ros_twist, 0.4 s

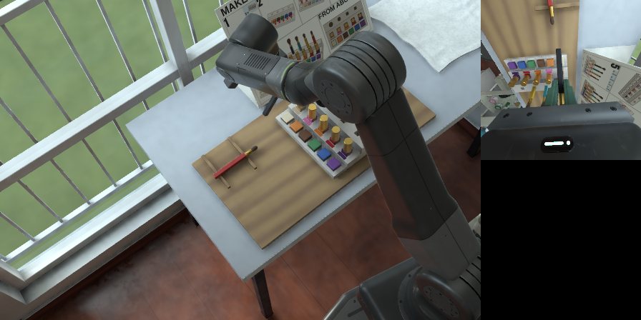R 639 73 193, 5 -22 -97, 98 22 0, 11. Base. Camera -56 379 1251, 46 -12 -88, -42 -90 -10

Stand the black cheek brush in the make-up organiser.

twist: {linear: {x: 0.012, y: -0.174, z: 0.003}, angular: {x: -1.12, y: -0.23, z: -0.01}}
gripper: {position: 0.000}
cmd_vel: {linear: {x: 0.000, y: 0.000}, angular: {z: 0.000}}
